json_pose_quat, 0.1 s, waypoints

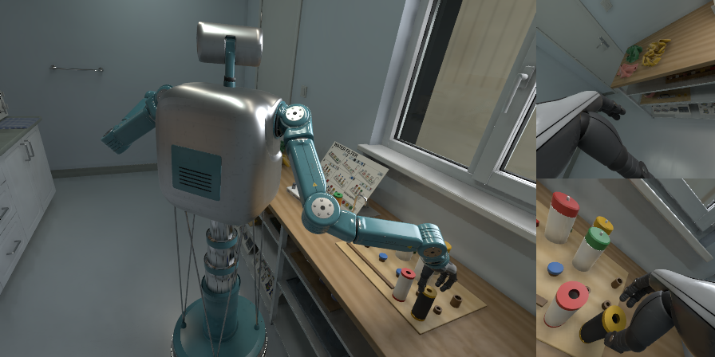R -32 -739 134, 0 0 -100, 59 -80 0, 53, tips 15 13 124, 24 80 125, 6 81 125. L 329 482 281, 0 0 -100, -100 0 0, 96, tips 15 12 123, 21 -106 124, 4 -106 125. Base. Camera -800 -471 741, 85 31 -43, 38 -92 8
{"right": {"position": [-0.032, -0.739, 0.134], "rotation": [0.001, -0.950, -0.312, -0.001], "gripper": 0.053, "thumb": [0.015, 0.013, 0.124], "index": [0.024, 0.080, 0.125], "middle": [0.006, 0.081, 0.125]}, "left": {"position": [0.329, 0.482, 0.281], "rotation": [0.000, 0.707, -0.707, 0.000], "gripper": 0.096, "thumb": [0.015, 0.012, 0.123], "index": [0.021, -0.106, 0.124], "middle": [0.004, -0.106, 0.125]}, "base": [0.000, 0.000, 0.000]}

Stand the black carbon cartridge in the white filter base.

{"right": {"position": [-0.032, -0.738, 0.108], "rotation": [0.001, -0.950, -0.313, -0.002], "gripper": 0.054, "thumb": [0.015, 0.012, 0.124], "index": [0.024, 0.081, 0.125]}}
